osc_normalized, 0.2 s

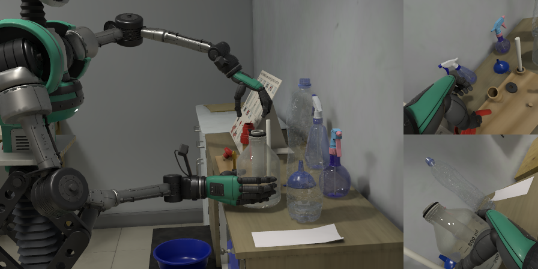R 565 -74 932, 87 50 0, 50 -87 1, 96, tips 15 -14 122, 21 109 122, 4 109 122, -12 108 121, -28 106 101. L 603 246 1045, -2 -2 -100, -96 27 2, 62, tips 15 -8 124, 21 -85 125, 4 -86 125, -12 -86 122, -27 -84 111. Base. Camera 363 -1371 1331, 5 98 -21, 100 -6 -5

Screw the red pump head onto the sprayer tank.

[0.000, 0.000, 0.000, 0.000, 0.000, 0.000, -0.95, 0.000, 0.000, 0.000, 0.000, 0.000, 0.000, 0.000, 0.000, 0.000, 0.000, 0.000, 0.000, 0.000, 0.000, 0.000, 0.000, 0.288, -0.055, 0.002, -0.014, 0.197, -0.29, 0.000, 0.000, 0.000, 0.000, 0.000, 0.000, 0.000, 0.000, 0.000, 0.000, 0.000, 0.000, 0.000, 0.000, 0.000, 0.000, 0.000, 0.000]
